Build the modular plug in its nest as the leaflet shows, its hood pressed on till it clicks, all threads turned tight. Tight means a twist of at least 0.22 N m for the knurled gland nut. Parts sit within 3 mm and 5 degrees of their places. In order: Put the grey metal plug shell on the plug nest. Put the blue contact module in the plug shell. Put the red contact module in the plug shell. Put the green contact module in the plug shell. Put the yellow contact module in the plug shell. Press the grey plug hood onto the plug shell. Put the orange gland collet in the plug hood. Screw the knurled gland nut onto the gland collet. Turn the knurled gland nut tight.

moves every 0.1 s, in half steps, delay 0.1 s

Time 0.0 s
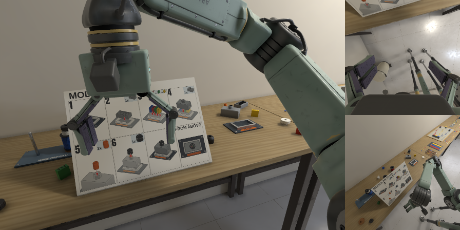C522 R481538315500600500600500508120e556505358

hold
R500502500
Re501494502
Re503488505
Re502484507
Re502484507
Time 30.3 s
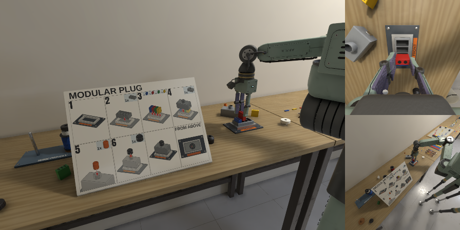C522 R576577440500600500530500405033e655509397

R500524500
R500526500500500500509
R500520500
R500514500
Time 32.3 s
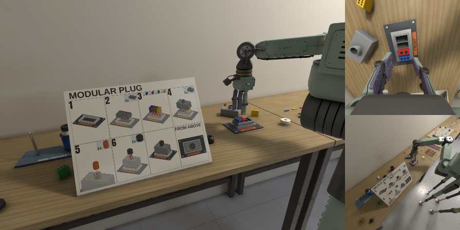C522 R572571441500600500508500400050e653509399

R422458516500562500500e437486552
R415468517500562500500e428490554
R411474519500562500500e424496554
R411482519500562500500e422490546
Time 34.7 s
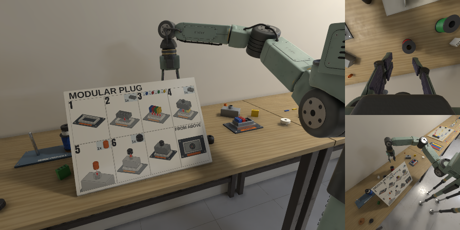C522 R495548451500600500401500489050e581503425

R449420453500444500500
R449422453500446500500
R448422450500446500500
R449430453500448500500
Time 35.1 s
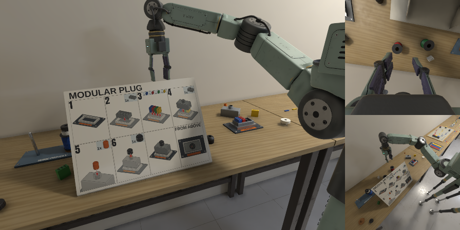C522 R484531441500600500414500449050e568498420

R449444455500454500500
R455458461500462500500
R466474471500472500500
R481488485500484500500
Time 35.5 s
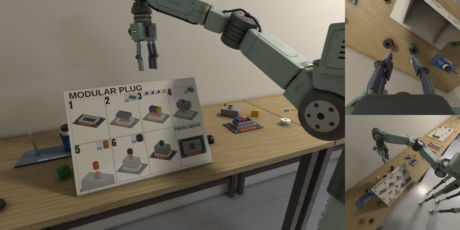C522 R473519432500600500434500425050e555494412

hold
hold
hold
B499502500
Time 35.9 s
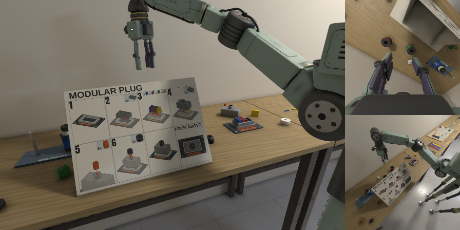C522 R472518431500600500438500422050e552494411

B497505500
B493511500
B489517500
B485522500
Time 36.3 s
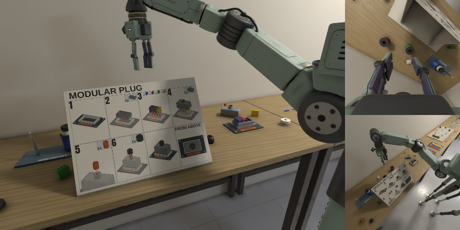C522 R470518428500600499438500422050e550494409

B482527499
B479531499
B477534500
B475537500
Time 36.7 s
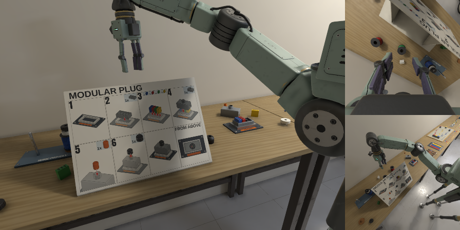C522 R461518416500600499437500422050e542494398

B474540499
B473541499
B473542499
B473541500
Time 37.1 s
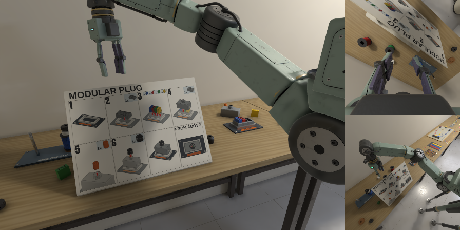C522 R448518400500600500437500422050e530494382

B473540500
B474539499
B476537499
B478534500
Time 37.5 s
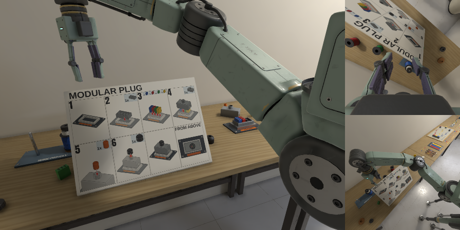C522 R435518384500600500437500422050e517494365

B480529500
B483524499
B487519499
B491514500
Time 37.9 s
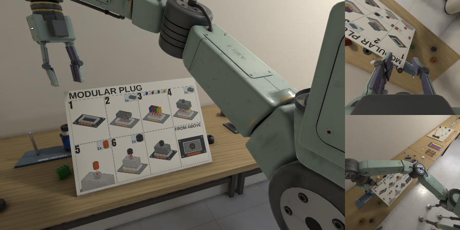C522 R426518372500600500437500422050e507494353

B495509500
hold
hold
hold
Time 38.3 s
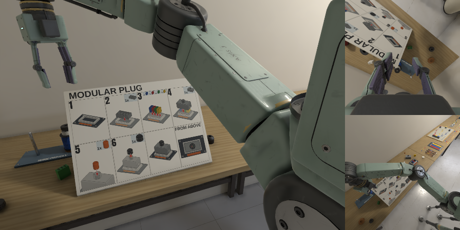C522 R424518370500600500437500422050e504494349

hold
hold
hold
R496500498500498500500
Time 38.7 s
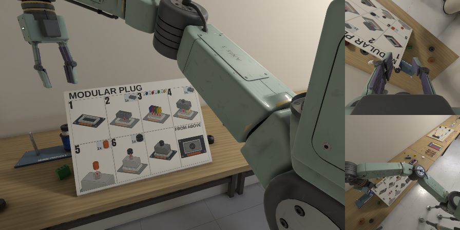C522 R424518370500600500437500422050e504494349

R483500486500488500500
R464502473500476500500
R448522462500464500500
R440548460500456500500
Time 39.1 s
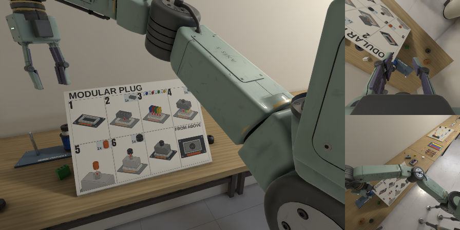C522 R419519366500600499447500415050e500494347

R441576465500448500500
R451592473502444501500
R460596478501446503500
R463596480499446502500
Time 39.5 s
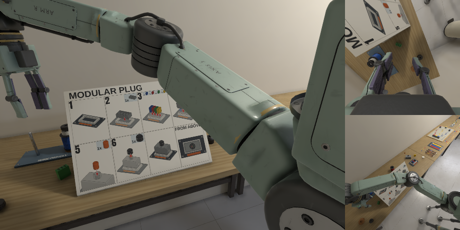C522 R407536359501600500484500401050e492502347

R465594481500448500500
R469588485500452500500
R480568491499462502500
R488552493499472502500
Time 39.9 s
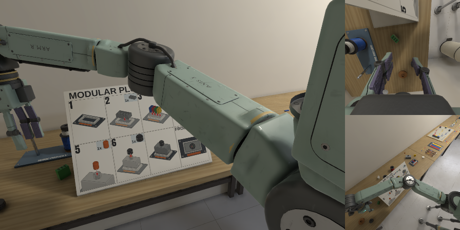C522 R400556355501600500522500402050e488512349

R496528495500486500500
hold
hold
hold
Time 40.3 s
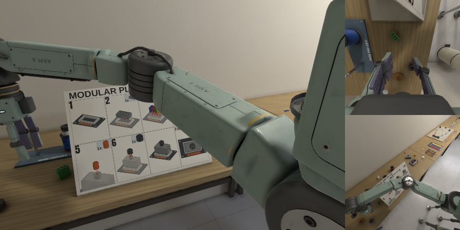C522 R399561354501600500531500405050e487516350

hold
R504506509500514500500
R508512518501528498500
R511518522500534496500
R513518521500534496500
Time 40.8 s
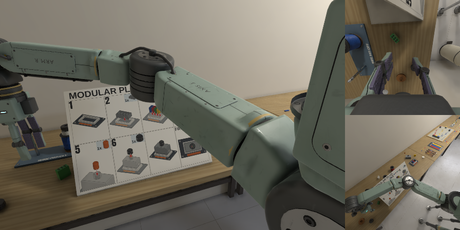C522 R400562356501600500521500402050e488516350

R512518520501534498500
R511518517501534498500
R512520516500534496500
R512520516500532496500
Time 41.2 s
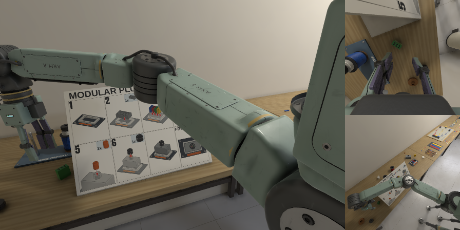C522 R402566360503600500495500400050e489518352

R512520516500534496500
R513522514499534497500
R512524511499532497500
R511526509502534496500
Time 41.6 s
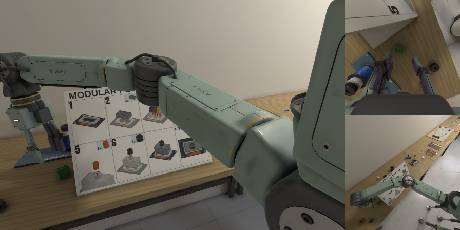C522 R405571363506600498470500405050e490519353

R511524506502534496500
R511522506499530497500
R505514503499518497500
R502506501
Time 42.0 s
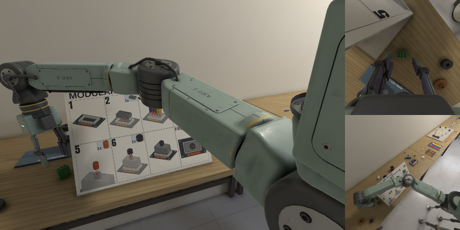C522 R407576365508600497448502415050e492522354

hold
hold
R503514499499502502500
R503530499
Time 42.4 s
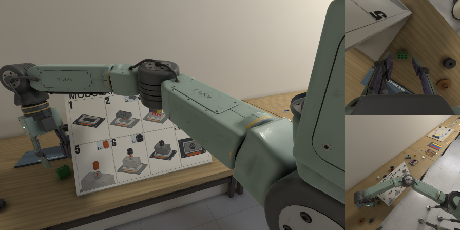C522 R408577365509600497445502416050e492522354

R504536500500502500500
R503530499500502500479
R501518498
R500510500
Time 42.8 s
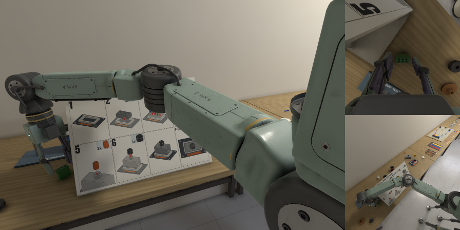C522 R408584365508600496444501417050e493525356

hold
hold
hold
hold
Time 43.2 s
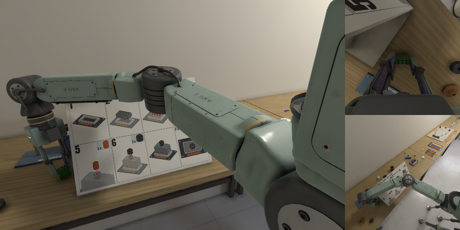C522 R408585365508600496444501417034e493526356

R500500500500500500495
hold
hold
R496478495
R490454490502498501500
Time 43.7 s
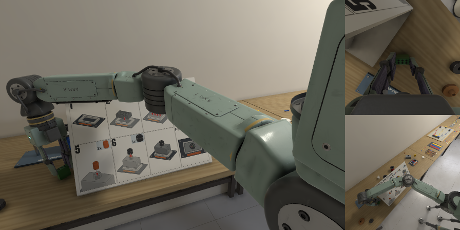C522 R408585365508600496444501417033e493526356

R479434479502496501500
R473424467499492502500
R481416455499488502500
R498414451501486503500
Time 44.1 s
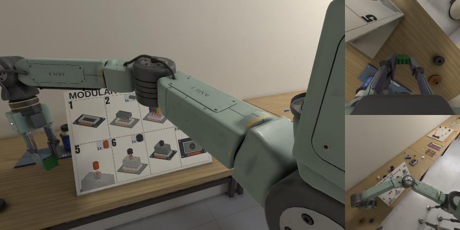C522 R404570359507600497448501415033e489520352

R531424453501484503500
R563440460499484502500
R585458474497486501500
R599472486497486501500
